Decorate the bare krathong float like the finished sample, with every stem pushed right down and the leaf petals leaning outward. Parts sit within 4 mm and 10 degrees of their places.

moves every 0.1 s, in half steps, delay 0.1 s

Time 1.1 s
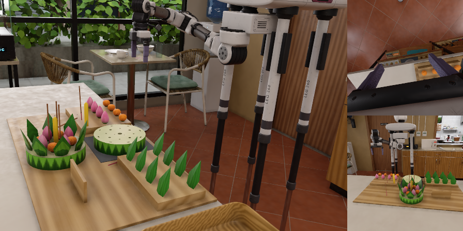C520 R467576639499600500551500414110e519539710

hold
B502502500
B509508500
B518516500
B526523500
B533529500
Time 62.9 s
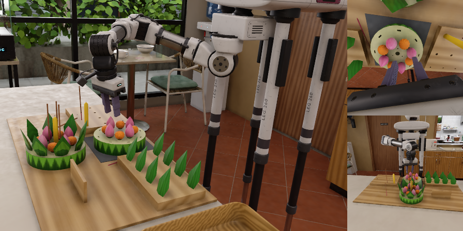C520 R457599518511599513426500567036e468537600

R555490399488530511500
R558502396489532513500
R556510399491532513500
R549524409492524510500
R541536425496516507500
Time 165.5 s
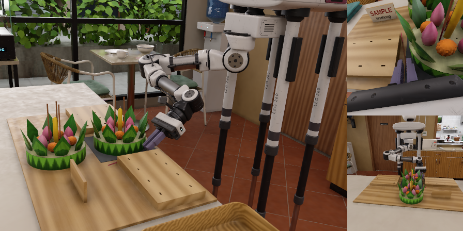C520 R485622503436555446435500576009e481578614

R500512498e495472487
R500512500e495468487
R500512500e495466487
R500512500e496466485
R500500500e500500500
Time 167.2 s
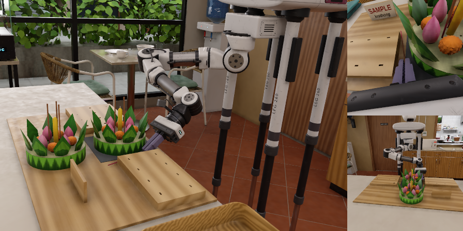C520 R485624502436555446435500576003e480572611

hold
R500484502
R503466503
R507452504
R512444505e500464498
R513432501501500498500e498454492
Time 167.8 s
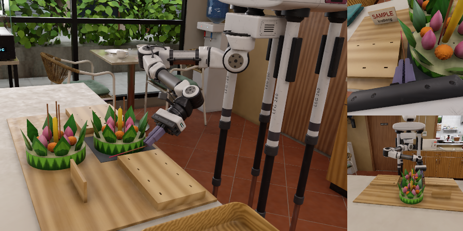C520 R486617503437555446435500576003e480569612

R513420495503502495500
R507406496510502489500
R499396502516502483500
R487402507527506470500
R483412513538510455500
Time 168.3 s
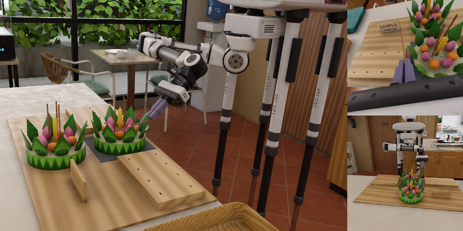C520 R488592503442566452437500577003e480554611

R484422517543514443500
R489428519545520435500
R491432523544526431500e512450441
R491434527542532429500e517442444
R487442528534536433500e519444460
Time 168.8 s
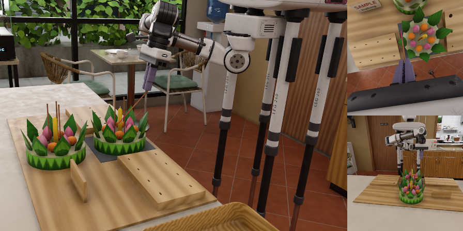C520 R484572508487599491452502588003e482540602

R480452526526540440500e513468470
R472466526518544448500
R463480526513548453500e500502500
R454496528508558459500e496506524
R443506529501566465500e491518546
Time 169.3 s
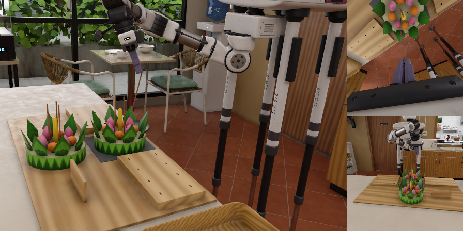C520 R477562516538593502493501600003e485533596

R440524530497566474500
R441542528498562484500
R453556518498550492500
R468562512499536496500
R483556506500520500500
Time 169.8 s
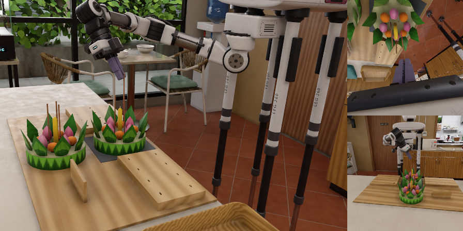C520 R463571523548584475545500589003e482540611

R494540501
R500520500
hold
hold
R498500500
R496504501
